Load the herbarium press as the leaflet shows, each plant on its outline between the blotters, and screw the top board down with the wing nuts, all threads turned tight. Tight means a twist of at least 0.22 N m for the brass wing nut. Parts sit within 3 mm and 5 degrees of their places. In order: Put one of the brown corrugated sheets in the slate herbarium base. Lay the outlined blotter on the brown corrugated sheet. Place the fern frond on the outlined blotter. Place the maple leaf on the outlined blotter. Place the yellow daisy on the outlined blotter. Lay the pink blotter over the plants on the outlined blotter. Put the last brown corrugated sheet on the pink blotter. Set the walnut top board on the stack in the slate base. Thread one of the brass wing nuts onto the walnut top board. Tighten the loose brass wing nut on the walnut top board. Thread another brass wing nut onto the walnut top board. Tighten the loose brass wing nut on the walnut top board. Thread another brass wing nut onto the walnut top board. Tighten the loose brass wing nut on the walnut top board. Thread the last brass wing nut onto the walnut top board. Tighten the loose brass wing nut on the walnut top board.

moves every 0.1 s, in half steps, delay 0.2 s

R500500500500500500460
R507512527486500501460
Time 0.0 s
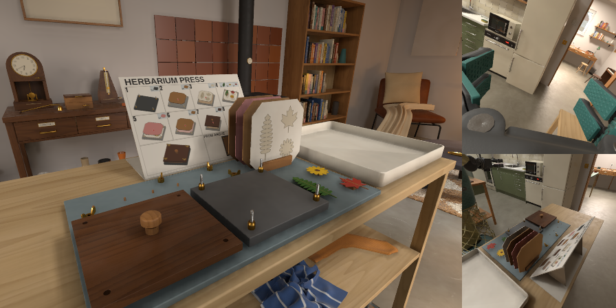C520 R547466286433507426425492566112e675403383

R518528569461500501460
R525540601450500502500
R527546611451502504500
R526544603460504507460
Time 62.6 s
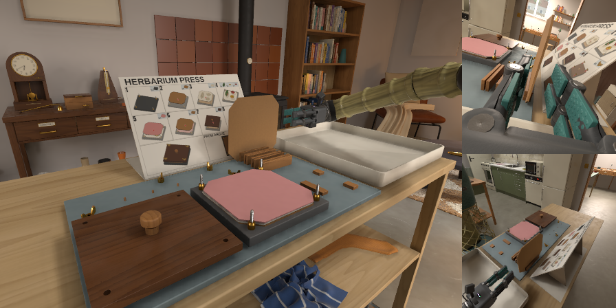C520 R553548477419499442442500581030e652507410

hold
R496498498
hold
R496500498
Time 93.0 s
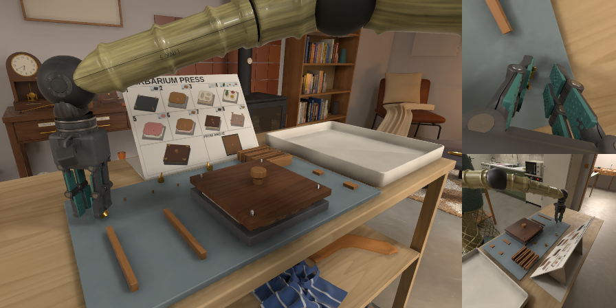C520 R432568363500600500400500507026e547476376

R499524498
hold
hold
hold
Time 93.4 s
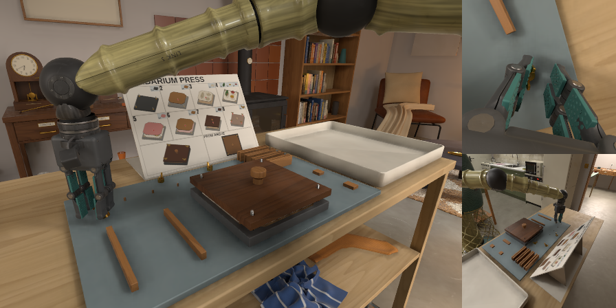C520 R433569363501600501400501507027e547477376

hold
R497492500500500503505
R497472500
R499456498e505470504
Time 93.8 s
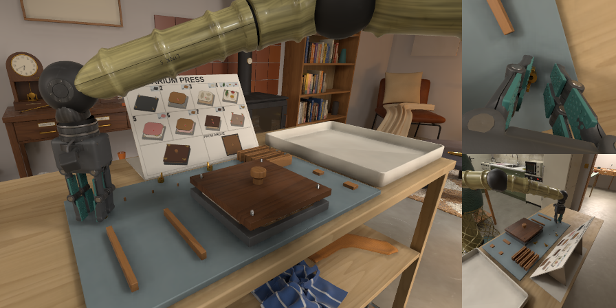C520 R433570363501600501400501507027e546477376

R502454499e506466501
R500470500e503480500
hold
hold
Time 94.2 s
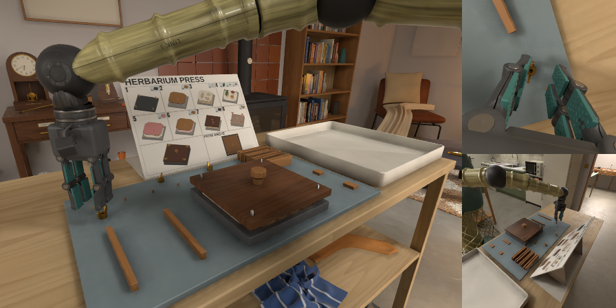C520 R433563363500600500400500507032e548472377

hold
hold
hold
R499500498
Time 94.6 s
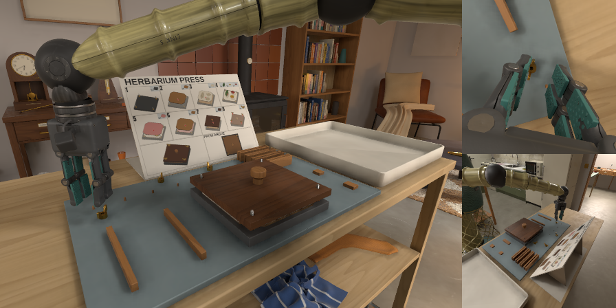C520 R433562363500600500400500507032e548471377

hold
hold
R511506505500498500494
R520518507500496500500
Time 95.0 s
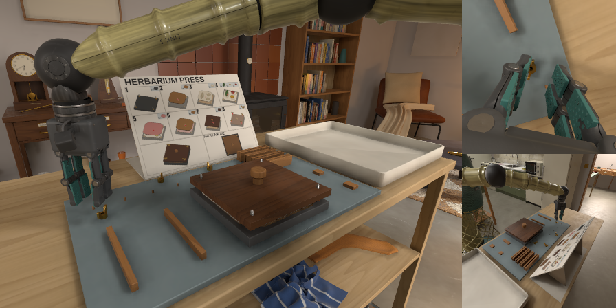C520 R433562363500600500400500507032e548471377

R518530507
R507536502
R500536497
R499530498
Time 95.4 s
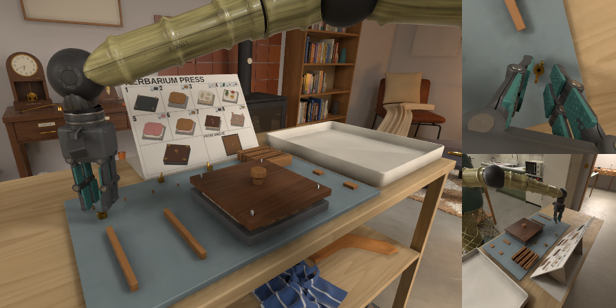C520 R436566364500600500400500505026e549472380

R500516500
hold
hold
R502498499500500500474
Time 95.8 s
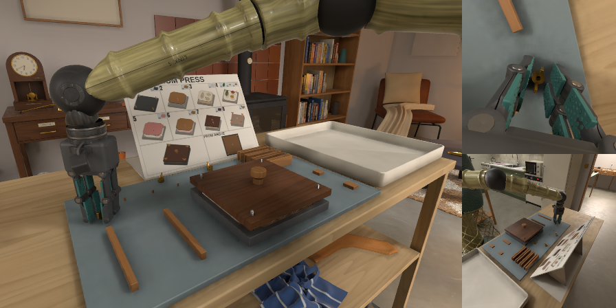C520 R435572364500600500400500505026e549476379

hold
R500500500
hold
R499492498
R499456498
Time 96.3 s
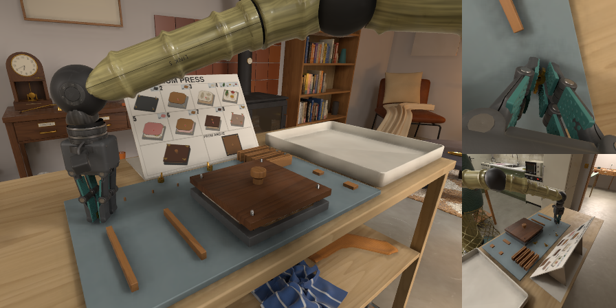C520 R436572364500600500400500505012e549476379

R502416499
R506398498
R512408496500494500500
R533436491499466498500
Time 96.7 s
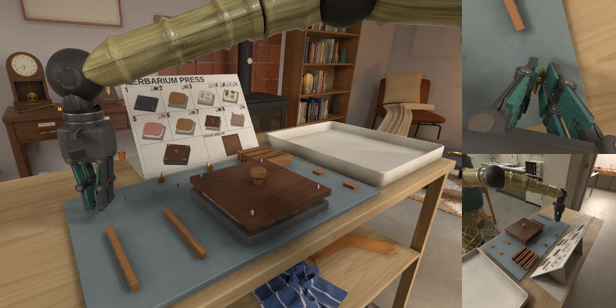C520 R435562364500600500400500505012e550470380

R558462485499436498500
R582482480499424498500
R594494476499422498500
R597500473500422497500e562480554
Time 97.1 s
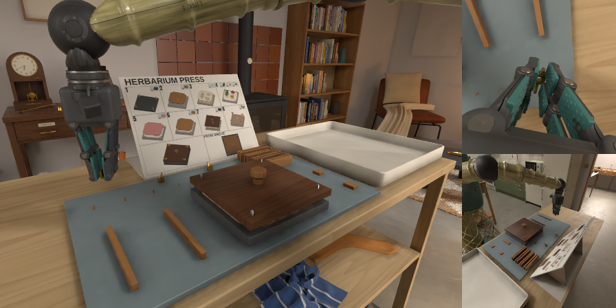C520 R443548362499600501402499480012e558460386

R596502472500420497500e561484549
R599502472498420497500e560490548
R600500474498422497500
R597500473499422498500
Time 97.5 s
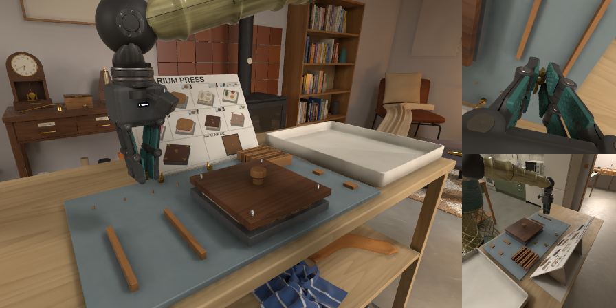C520 R464547357499600501431500428012e572456399

R599502472500420497500
R599502472500420497500
R593504474499420496500
R578522478499420496500
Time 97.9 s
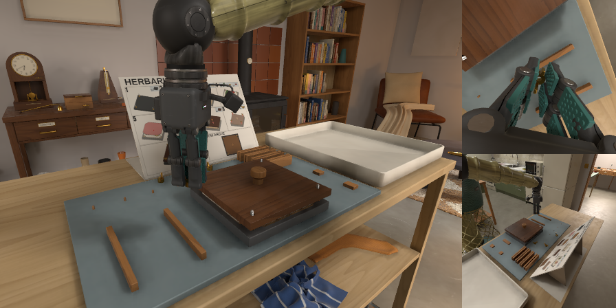C520 R486547351499600501484501401012e585454409

R558538485499426498500
R533530491499454498500
hold
hold
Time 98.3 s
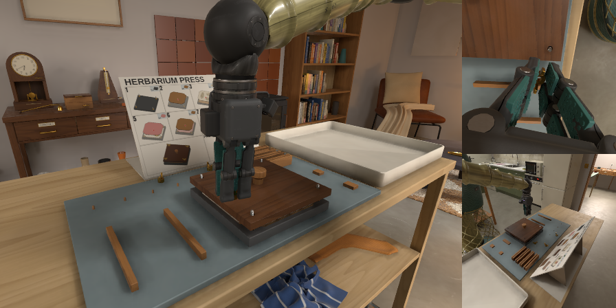C520 R502551346499600500542501409012e594457415

hold
R522506503
R543510511
R532510509
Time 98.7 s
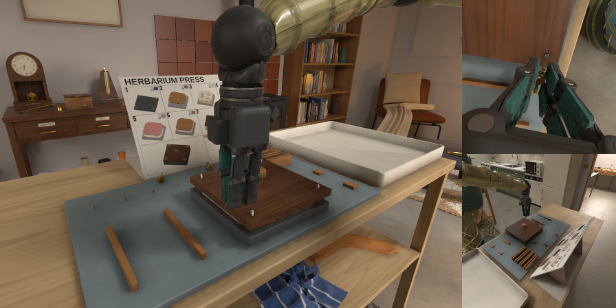C520 R504552346500600500548500412012e595457415

R510510503
R499514498
R499512498
R500512500
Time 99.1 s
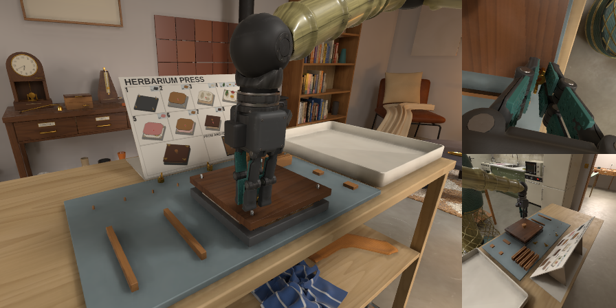C520 R510555348500600500548500412012e600458418

R500512500
hold
R500510500
hold
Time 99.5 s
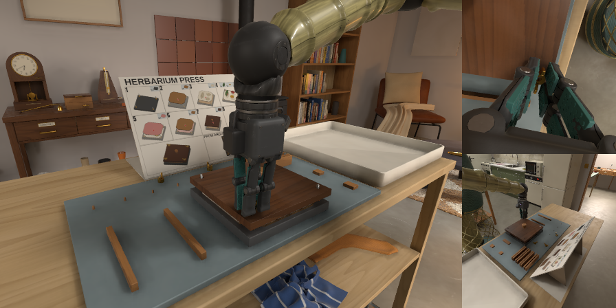C520 R510557348500600500548500412012e599459418

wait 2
R500506500
hold
R500504500
hold
R500502503
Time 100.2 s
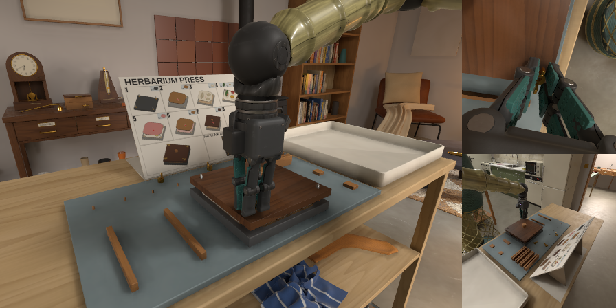C520 R510557348500600500548500412012e599459418

R501502502
R504502499
R500502497
R497500500
R497502500
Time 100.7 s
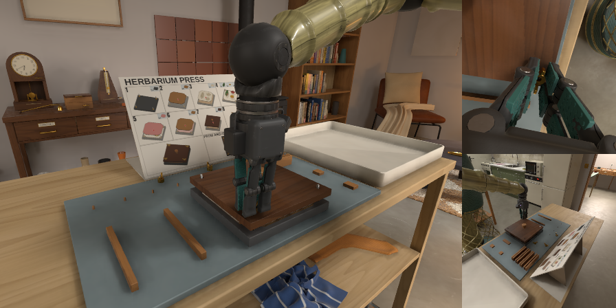C520 R510557348500600500548500412012e599459418

hold
R499502498
R499502498
R499502498
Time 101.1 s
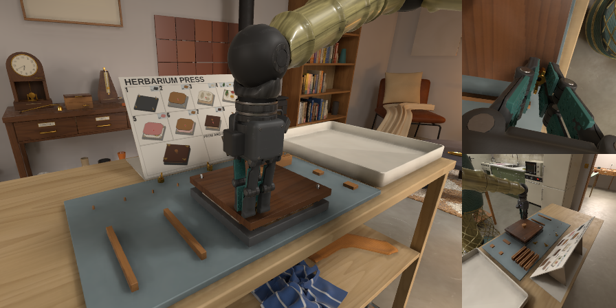C520 R510557348500600500548500412012e599459418

R500504500
hold
R500506500
R500504500
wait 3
R499502498
hold
R498502501
R501502502
R501502502500500500500
R502504499
hold
R502502499
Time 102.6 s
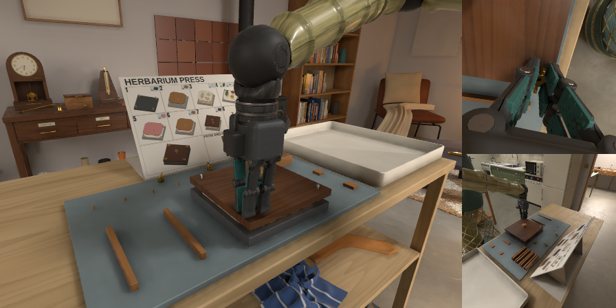C520 R510558348500600500548500412012e599459418

R503502498
R502502496
R499502496
hold
R498504497
hold
R496502498
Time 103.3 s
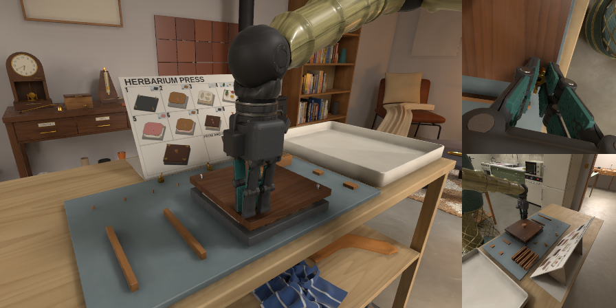C520 R510558348500600500548500412012e599459418

R497502500
hold
R500502500
R501502502
R503502500
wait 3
R502504499
hold
R502502503
R504502502
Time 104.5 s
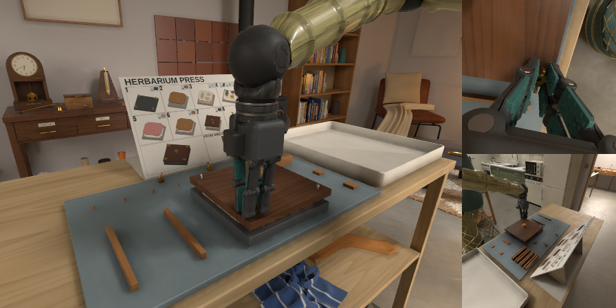C520 R510558348500600500548500412012e599459418

R507504502
R500500500500500500500
hold
hold
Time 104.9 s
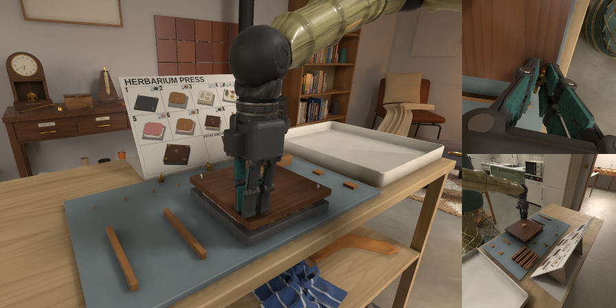C520 R510558348500600500548500412012e599459418

hold
hold
R500500500500542500500
R500500500500584500500
R500500500500598500500
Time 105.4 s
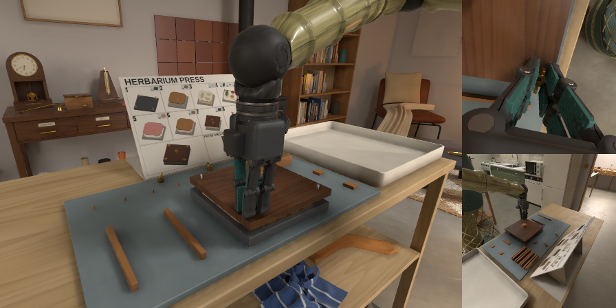C520 R510558348500600500544500410012e599459418

R500500500500600500500
R500500500502602499500
R500500500502600499500e499492498
R500500500500598500500
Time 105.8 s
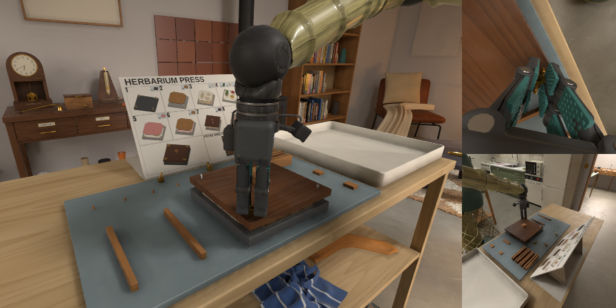C520 R510558348499600500471499404012e599457417

R500500500500598500500
R500500500500600500500
R500500500500600500500
R500500500500600500500
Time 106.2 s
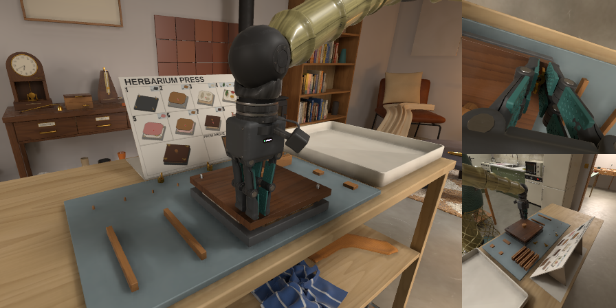C520 R510558348500600500413500451012e598454416

R500500500500600500500
R500500500500598500500e500490497
R500500500500598500500
R500500500500598500500
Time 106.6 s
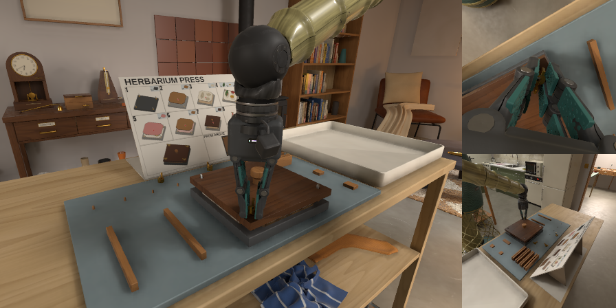C520 R510558348500600500403500525012e597451415

R500500500500600500500
R500500500500598500500
R501500502500600500500
R501500502500600500500
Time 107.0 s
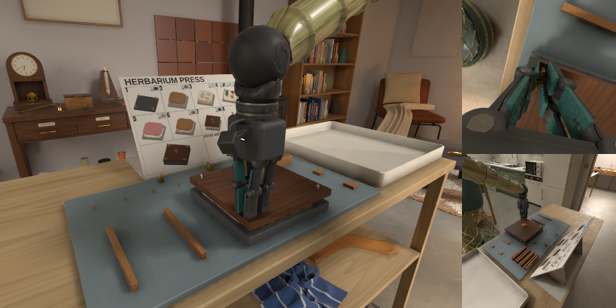C520 R510558348500600500447500585012e597448413

R500500500502590499500e494486492
R500500500502566499500
R500500500500544500500
R500500500500534500500
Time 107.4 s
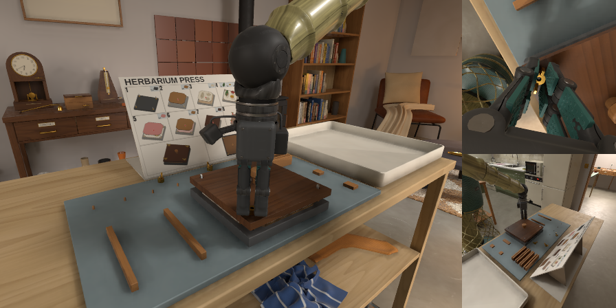C520 R510558348500600500514500599012e596444411

R500500500500532500500
R500500500500534500500
R500500500500536500500
R500500500500558500500
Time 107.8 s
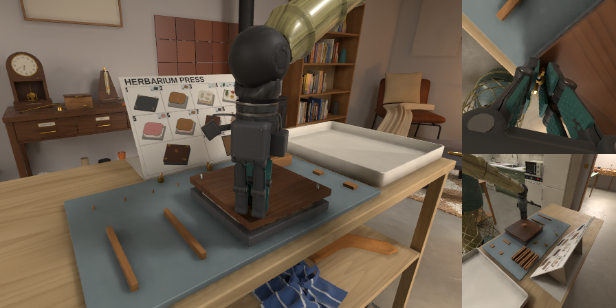C520 R510558348500600500540500591012e595442410

R500500500500586500500
R500500500500600500500
R500500500500602500500e483442460
R500500500500604500500
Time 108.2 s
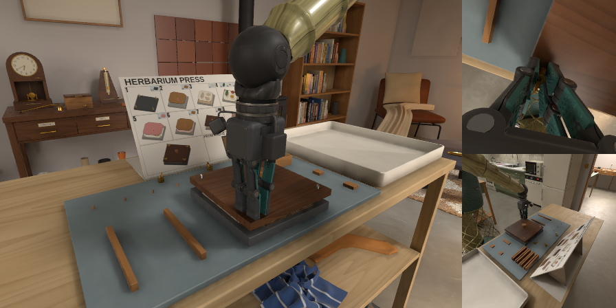C520 R510558348500600500581501559012e594439408

R500500500502604499500
R500500500502604499500
R500500500500604500500
R500500500502582499500
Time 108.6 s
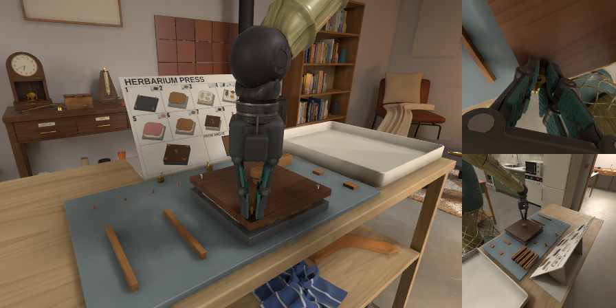C520 R510558348500600499599500483012e591429401

R500500500502542499500
hold
R500500500500502500500
hold
